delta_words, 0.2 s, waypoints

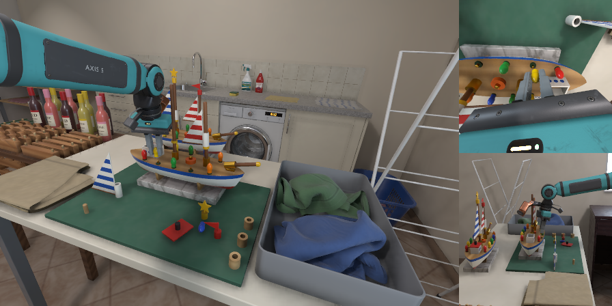R -222 283 646, 0 99 17, -100 0 5, 16. Base. Camera 443, 2 40 92, 100 -5 0

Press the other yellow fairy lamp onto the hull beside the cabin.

R right 2 down 9 near 1 ccw 1 close 16 B500500500
